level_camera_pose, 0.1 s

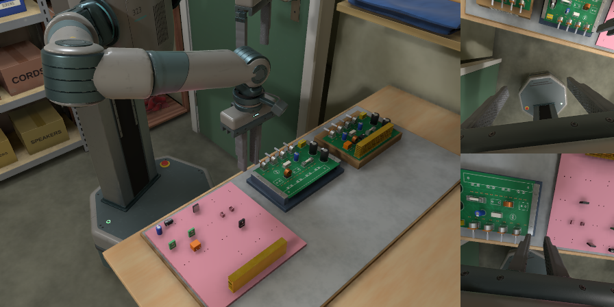R 29 657 763, 0 100 0, -77 0 -64, 28. L 53 489 1033, 0 100 0, -47 0 -88, 128. Base. Camera 753, -2 64 77, 100 2 0
R507664441500600500423500436028 L513622508500600500453500412128 B500500500

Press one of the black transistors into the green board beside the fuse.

R492665430500600500423500436028
